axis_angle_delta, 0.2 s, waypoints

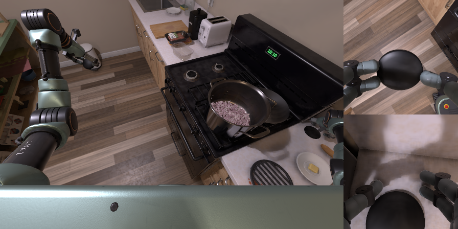R 447 -820 935, 21 -56 -80, -87 -47 11, 48, tips 0 -33 145, 12 33 146, -12 33 146. L 681 407 1177, 40 2 -91, -24 -96 -12, 48, tips 0 32 131, 12 -33 134, -12 -33 134. Base. Head 0 57. Camera 124 0 1582, 54 0 -84, 0 -100 0

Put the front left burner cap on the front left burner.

right position: -0.2 0.3 -0.3; rotation: 0.77 -0.63 0.00 0.7; gripper: 5.1; thumb: 0.0 -0.2 0.1; index: 0.0 0.0 0.0; middle: 0.0 0.0 0.0
left position: 0.0 0.0 0.1; gripper: 3.4; thumb: 0.0 -2.0 -1.1; index: 0.0 1.8 -0.6; middle: 0.0 1.7 -0.6
base: 0.0 0.0 0.0
